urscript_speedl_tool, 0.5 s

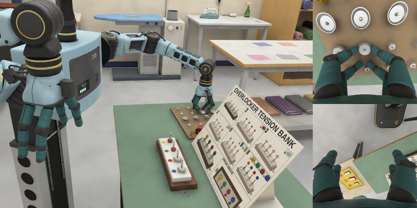R -190 312 483, 0 100 0, 28 0 96, 112, tips 19 -66 131, 19 66 131, -19 66 131, -19 -66 131. L 258 633 1266, 0 100 0, -99 0 -12, 24, tips 18 19 131, 19 -20 131, -19 -12 129, -19 12 129. Base. Camera 660, 2 44 90, 100 -5 0

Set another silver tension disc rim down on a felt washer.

speedl(in_tool([0.000, 0.000, 0.000, 0.00, 0.00, 0.00]), a=5) # right
rq_move(0) # right
set_thumb([0.000, 0.000, 0.000]) # right
set_index([0.000, 0.000, 0.000]) # right
set_middle([0.000, 0.000, 0.000]) # right
set_ring([0.000, 0.000, 0.000]) # right
speedl(in_tool([0.042, 0.027, -0.054, 0.00, 0.00, 0.00]), a=5) # left
rq_move(235) # left
set_thumb([0.000, 0.003, 0.000]) # left
set_index([0.000, -0.004, 0.001]) # left
set_middle([0.000, -0.002, 0.001]) # left
set_ring([0.000, 0.003, 0.001]) # left
set_base([0.000, 0.000, 0.000])
